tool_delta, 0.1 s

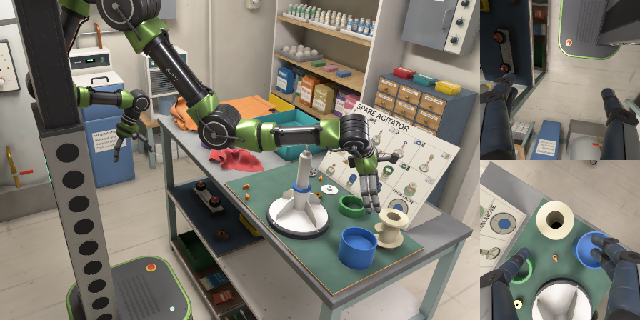R 399 617 879, 35 92 -19, -39 -5 -92, 94, tips 0 -56 145, 12 55 146, -12 55 147. L -424 801 1415, 9 99 5, -86 10 -50, 126, tips 0 75 145, 12 -74 147, -12 -74 147. Base. Camera 1645, 2 50 87, 100 -3 0

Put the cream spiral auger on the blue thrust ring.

R540496518506526483501t500499500i500500500m500501500 L500500500500500500500 B500500500
